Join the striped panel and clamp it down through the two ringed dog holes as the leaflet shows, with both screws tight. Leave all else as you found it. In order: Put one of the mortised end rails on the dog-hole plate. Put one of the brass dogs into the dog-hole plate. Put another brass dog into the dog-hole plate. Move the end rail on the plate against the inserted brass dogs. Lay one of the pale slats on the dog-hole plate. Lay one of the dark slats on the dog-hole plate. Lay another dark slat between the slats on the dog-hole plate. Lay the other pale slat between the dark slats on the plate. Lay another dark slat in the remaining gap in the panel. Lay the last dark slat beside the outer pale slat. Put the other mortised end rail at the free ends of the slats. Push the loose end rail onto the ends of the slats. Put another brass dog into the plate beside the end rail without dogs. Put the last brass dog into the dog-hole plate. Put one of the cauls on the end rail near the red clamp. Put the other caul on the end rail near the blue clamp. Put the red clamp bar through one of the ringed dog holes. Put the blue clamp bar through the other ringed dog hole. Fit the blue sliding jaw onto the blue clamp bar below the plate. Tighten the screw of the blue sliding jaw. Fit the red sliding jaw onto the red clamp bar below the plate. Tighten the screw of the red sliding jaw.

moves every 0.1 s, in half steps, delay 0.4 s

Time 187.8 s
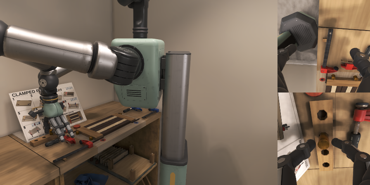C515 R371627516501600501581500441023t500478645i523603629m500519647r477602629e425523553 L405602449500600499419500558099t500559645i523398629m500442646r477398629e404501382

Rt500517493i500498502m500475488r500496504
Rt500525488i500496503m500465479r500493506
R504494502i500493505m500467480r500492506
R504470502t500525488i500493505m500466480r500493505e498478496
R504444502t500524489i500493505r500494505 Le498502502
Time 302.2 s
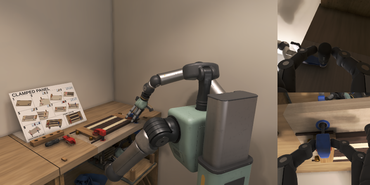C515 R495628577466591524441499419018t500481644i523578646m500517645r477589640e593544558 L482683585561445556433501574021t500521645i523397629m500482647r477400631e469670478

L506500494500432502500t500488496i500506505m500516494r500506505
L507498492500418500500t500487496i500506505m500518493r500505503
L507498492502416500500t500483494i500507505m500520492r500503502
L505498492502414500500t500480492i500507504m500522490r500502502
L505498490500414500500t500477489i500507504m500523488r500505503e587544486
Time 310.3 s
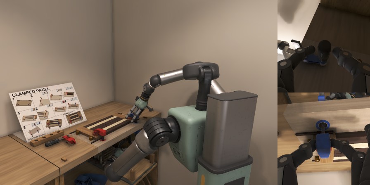C515 R495628577466591524441499419018t500481644i523578646m500517645r477589640e593544558 L481683584561445557432500574031t500525645i523397629m500477647r477398629e469671477

L508496505t500496500m500505500
L504498500t500495500m500505500
Lt500499500m500501500
Lt500492497i500502502m500510496r500499499
Lt500483493i500506505m500524488r500501501
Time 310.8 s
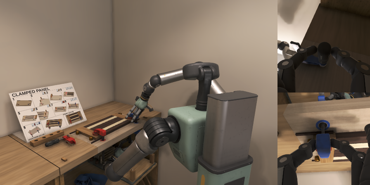C515 R495628577466591524441499419018t500481644i523578646m500517645r477589640e593544558 L482683585561445556432500574022t500521645i523397629m500481647r477400631e469671478

L502498500500494500500t500474487m500535479r500505504
L506500496500464500500t500475488i500506505m500534480r500507505
L508500495500434500500t500475488i500506505r500507505
L509500493500420500500i500506505m500533482r500507505
L507498490500414500500i500507505m500531483r500507504
L505498488500412502500m500529485r500507504
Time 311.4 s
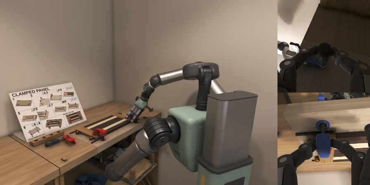C515 R495628577466591524441499419018t500481644i523578646m500517645r477589640e593544558 L482683586560445558431500572016t500519644i523402633m500485645r477402633e469671477

L505498488502412502500m500530483r500505503e587546486
L505498486502412500500i500502501m500528484r500506503
L507498484502410500500t500477489i500502501m500525486
L509500483502410502500t500480490i500503502m500522488
L511500481502416502500t500483492i500504502m500518491r500504502
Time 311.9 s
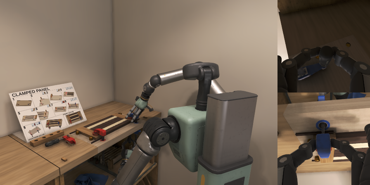C515 R495628578465591524441499419018t500481644i523578646m500517645r477589640e593544558 L483683587502446584400500502011t500519645i523411640m500490643r477414641e484683459

L515500479500446500500t500487494m500515493
L515500481500478500500t500489495i500501501m500514494
Lt500490495i500502501m500513494
Lt500491496i500501500m500514494
Lt500494497i500499499m500511495
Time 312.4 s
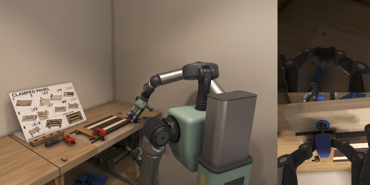C515 R495628578466591524441499419018t500481644i523578646m500517645r477589640e593544558 L482683588448445565422499437008t500516644i523414642m500489644r477420644e513689472

L515502491t500498499i500497499m500504498
L517508491t500501500i500499500m500501500
Li500500501m500501500
L508504497t500499499m500501499
Lt500499499m500500499
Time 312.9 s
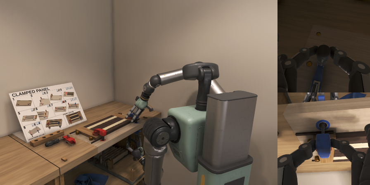C515 R495628578466591524441499419018t500481644i523578646m500517645r477589640e593544558 L482683586442445560429499430015t500517645i523416643m500484647r477422645e518689475

L502498500500506500500t500500499m500498499
L496498498502536500500t500504499i500493495m500494500r500492496
L492498495502568500500t500507499m500493500r500486492
L492498495500582500500i500486490m500494500r500482488
L492498495500586502500t500503500r500487491
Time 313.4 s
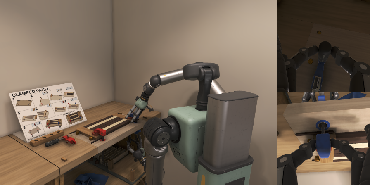C515 R495628577465591524441499419018t500481644i523578646m500517645r477589640e593544558 L484684585442445560429499430020t500521646i523416643m500483647r477422645e520689475

L492500497500586502500r500489492
L490498501500586502500
L490498503500584502500i500491492r500495496
L490498503498586502500
L492498505498586500500i500492493
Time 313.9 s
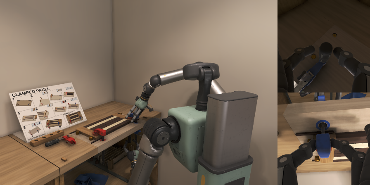C515 R495628577465591524441499419018t500481644i523578646m500517645r477589640e593544558 L484684585491444582401500489034t500527645i523407637m500475646r477404634e484683458

L490498505500580500500
L494496504500550500500i500496496
L498494502500518502500
Li500498498
Li500496496
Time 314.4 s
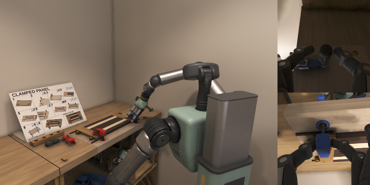C515 R495628577466591524441499419018t500481644i523578646m500517645r477589640e593544558 L482685585552445565422501563035t500527645i523400632m500475646r477398629e470673475

Lt500498500i500497497m500501500
L500498498t500495500m500505500
L498498496t500492500m500508500
L498498496t500490500m500510500
Lt500494498i500497497m500509497r500501501
Lt500486494i500500499m500519491r500505504
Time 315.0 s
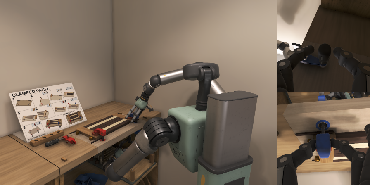C515 R495628577466591524441499419018t500481644i523578646m500517645r477589640e593544558 L482684585562445556433500574033t500526645i523400632m500475646r477398629e469671479

Lt500478489i500502502m500530483r500506505
Lt500476488i500504503m500532482r500506505
Lt500475488i500505503m500533482r500506505
Li500505504r500506505
L502500498500496500500i500507504r500507505
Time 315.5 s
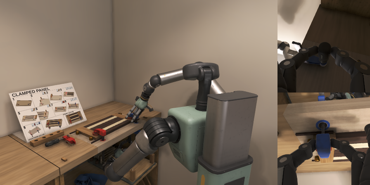C515 R495628577466591524441499419018t500481644i523578646m500517645r477589640e593544558 L481684585562445556433500574017t500520644i523403634m500485645r477400632e469671478

L504500496500470500500i500507504m500532482r500506504
L508500495500444500500
L509498493500432500500i500506503r500503502
L508498495500428500500i500506503m500530484r500503502
L508498497502426500500i500506503m500528486
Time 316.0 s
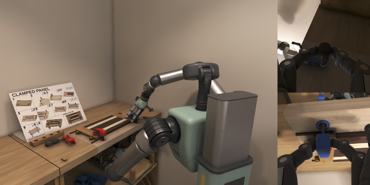C515 R495628577466591524441499419018t500481644i523578646m500517645r477589640e593544558 L481684585559445559430500571016t500519644i523411640m500485645r477409639e469672474

L506500496502430500500
L504500500500454500500t500473487i500503501m500527488e539520493
hold
hold
hold
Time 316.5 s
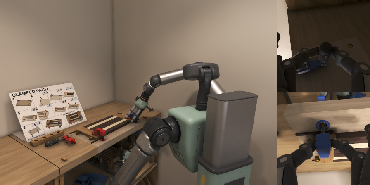C515 R495628577466591524441499419018t500481644i523578646m500516645r477589640e593544558 L483684584513445582401500516015t500521645i523420644m500488642r477414642e480681457

L504500504500468502500t500473486
L508500507500438502500
L509500509500428500500
L507500513500426500500
L505500514500426500500
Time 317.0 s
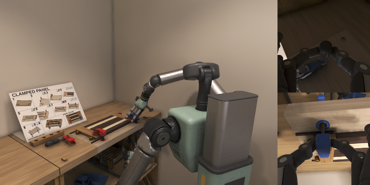C515 R495628577466591524441499419018t500481644i523578646m500516645r477589640e593544558 L483684584501445583400500501015t500519645i523423645m500487643r477414642e484683457

L503500516498430498500t500478490m500529485
L499500514498456498500
Rm500465481 Lt500481492m500526487
Lt500484493i500498499m500521490r500499499
Lt500488496i500496498m500515494r500498498
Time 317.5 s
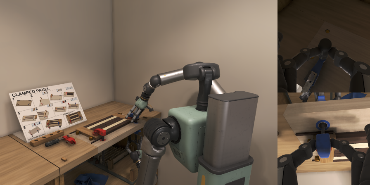C515 R495628577465591524441499419018t500481644i523578646m500516645r477589640e593544558 L485684583455443569416499445011t500516643i523423645m500488643r477414642e509690467

Lt500490497i500495498m500512496r500497498
Lt500495498i500491496m500506498r500494496
Lt500503501i500484491m500495502r500489492
Lt500509501i500484489m500487503r500488491
Lt500510502m500485504r500489491
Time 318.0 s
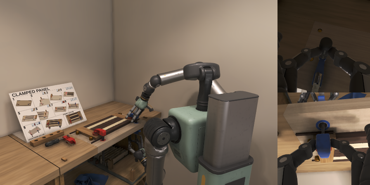C515 R495628577465591524441499419018t500481644i523578646m500517645r477589640e593544558 L486684584443444560428500431009t500517643i523420644m500490643r477414641e520689475

Lt500509501m500487502
Lt500505501i500495496m500495501
Lt500502500i500495496m500499500
Li500496497m500501500
L500498500i500496496
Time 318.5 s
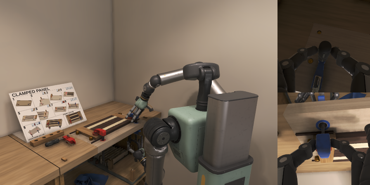C515 R495628578465591524441499419018t500481644i523578646m500517645r477589640e593544558 L484684585442444560429499430029t500524645i523404635m500477646r477400631e520689476

Li500497497
hold
hold
hold
L500498498
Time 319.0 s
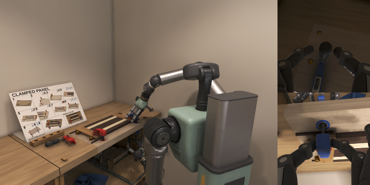C515 R495628577465591524441499419018t500481644i523578646m500517645r477589640e593544558 L484684585442444560428499430035t500527645i523400631m500474647r477398629e519689476

hold
L500500498
hold
hold
Rt500512495m500481492 L517512481496502498500t500501500m500499500
R500504502t500500501m500499500 L537526460492504493500
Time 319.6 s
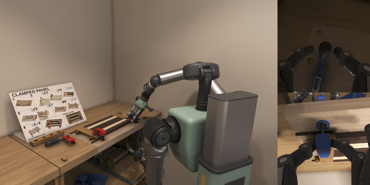C515 R495628577465591524441499419018t500481644i523578646m500517645r477589640e593544558 L484684585442444560428499430035t500527645i523398629m500474647r477398629e519689475

Rt500499500m500500501 L552528437483508485500
Rm500499500 L563518426475512480500t500501500m500499500
R502500498t500499499m500499499 L567502432472520500500
Rt500499500m500500499 L561482452476528526500
Rt500495500i500502499m500504499r500501499 L550474475483532547500
R506496496t500489501i500513493m500510500r500507495 L540470495492534560500
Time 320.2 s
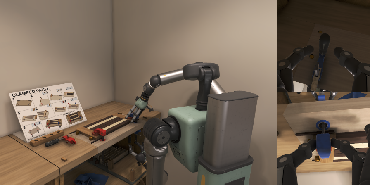C515 R495629578466591524441499419022t500479644i523578646m500519647r477589640e593544558 L493689575441456567425499434037t500528645i523398629m500474647r477398629e518691456

R525488484t500487500i500514492m500513500r500510492 L536466502496538566500
R548478469500500498500t500486501i500514492m500513501 L534466502496538566500
R575474465499498490500t500487500i500512491m500512500r500507494 L536464502496538564500
R594478468496498476500t500490500i500511492m500510500 L536464504498538564500
R607490485493496459500t500494500m500506500e518470471 L536464506498538566500
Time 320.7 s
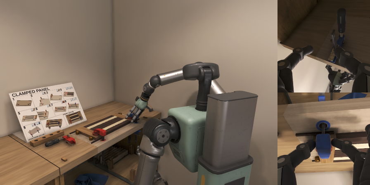C515 R495628578466591524441499419030t500475644i523581644m500523646r477591639e593544558 L507685567472457586417465455038t500528645i523398629m500473647r477398629e496686444

R610502499492496447500i500505496e493474461 L534462506496536564500
R614506506490496441500r500504497e473480456 L534462506496536564500
R614506506490494439500 L534464504496536560500
R612508506490494441500r500502498 L528470504497530550500
R606506505492496445500 L522476503497522538500
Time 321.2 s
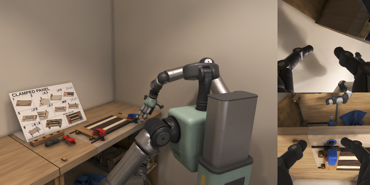C515 R519624570486597520444509417064t500458645i523601631m500540646r477600632e603535553 L519675568535463586447416486038t500528645i523398629m500473647r477398629e457662448

R588504504493498453500 L512486503499512520500
R564504502494498466500
R536502500497498480500
L502498500500500502500
hold
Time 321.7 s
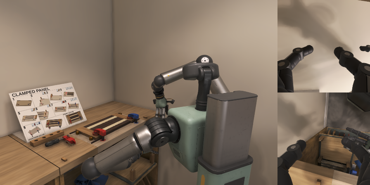C515 R549627571536593512459528413065t500458645i523603629m500540646r477603629e592533541 L526669568567489574487401498038t500528645i523398629m500473647r477398629e444645453

R504500500 L502498500500500500500
hold
B500501506
B499501517
B498502530
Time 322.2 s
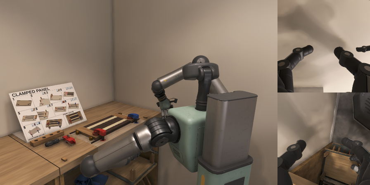C515 R556627571547588511463531412065t500458645i523603629m500540646r477603629e589533539 L526669568568491573488401498038t500528645i523398629m500473647r477398629e444645453

B498503541
B497504552
B497504560
B496505566
B496505572
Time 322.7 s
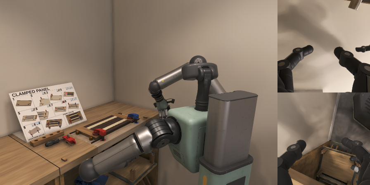C515 R549627569546588514469531410065t500458645i523603629m500540646r477603629e585533539 L519669564563490577488401497038t500528645i523398629m500473647r477398629e445645445

B496505574
B496505576
B495505575
B495505570
B496505566
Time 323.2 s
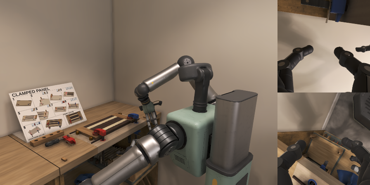C515 R523627555541588525492531405065t500458645i523603629m500540646r477603629e566533535 L496669542542490590489401494038t500528645i523398629m500473647r477398629e452645411

B497504559
B497503551
B498503541
B499502529
B499501517
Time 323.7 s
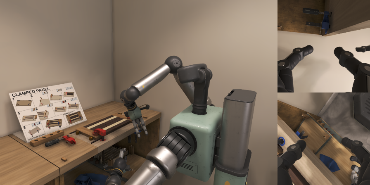C515 R500627532533588535518531407065t500458645i523603629m500540646r477603629e547533524 L477668513516490598491401492038t500528645i523398629m500473647r477398629e471645374

L502498502
hold
hold
hold
hold
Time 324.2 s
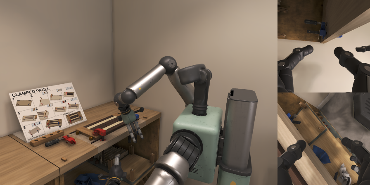C515 R491627520528588539529531410065t500458645i523603629m500540646r477603629e538533517 L471669499504490599492401491038t500528645i523398629m500473647r477398629e484645358

L498468494494504496500
L491434489489510491500
L485408485485514487500
L483392481481516483500
L481380479479518481500
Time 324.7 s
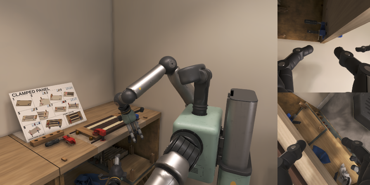C515 R492627521529588539529531409065t500458645i523603629m500540646r477603629e538533517 L471666499505492600491401492038t500528645i523398629m500473647r477398629e483643357

L481382481479518483500
L471382484477518488500
L459386489476520496500
L440400502477520514500
L421414513476520530500e426448579
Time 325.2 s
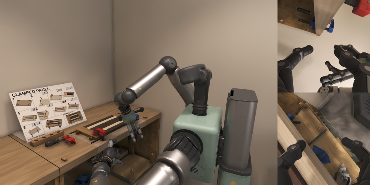C515 R492627521529588539529531409065t500458645i523603629m500540646r477603629e538533517 L466637494519507598475404512038t500528645i523398629m500473647r477398629e479624351

L406436526477520547500
L398454533480520559500
L395468539481518567500
L395480541481516571500
L395494539475514574500
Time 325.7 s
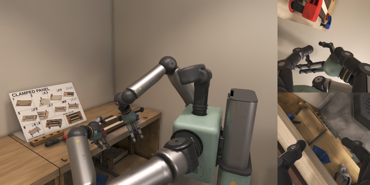C515 R492627521528588539529531409065t500458645i523603629m500540646r477603629e538533517 L450614494532530590492406534038t500528645i523398629m500473647r477398629e468614362

L398508533467508578500
L410524524459500577500
L423540517453492573500
L435554510451484569500
L445562506452480565500
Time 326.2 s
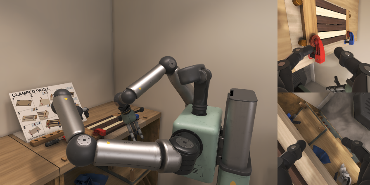C515 R492627521529588539529531409065t500458645i523603629m500540646r477603629e538533517 L417609505511567573559436550038t500528645i523398629m500473647r477398629e456582396

L458554503460482553500
L472540504469486542500
L486522503482492523500
L498508502493498510500
hold
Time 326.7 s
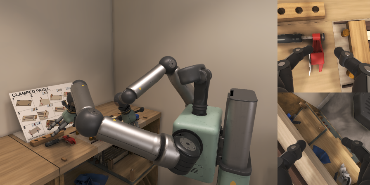C515 R492627521528588539529531409065t500458645i523603629m500540646r477603629e538533517 L400621506462583541571498570038t500528645i523398629m500473647r477398629e458571409

hold
hold
hold
L504502502
hold
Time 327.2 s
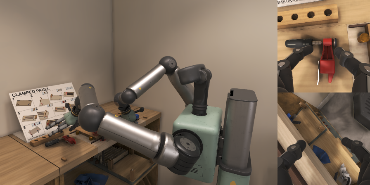C515 R492627521528588539529531409065t500458645i523603629m500540646r477603629e538533517 L396625506448580530567516573038t500528645i523398629m500473647r477398629e458570416

L504500502
hold
hold
hold
L504518502500494500500
L504538504500488500500
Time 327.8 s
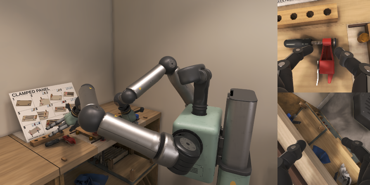C515 R492627521528588539529531409065t500458645i523603629m500540646r477603629e538533517 L396626507448580530567516572038t500528645i523398629m500473647r477398629e458570416

L504544504500490500500
L504538504500494500500
L502530502
L502524500
L502512498
L502504498
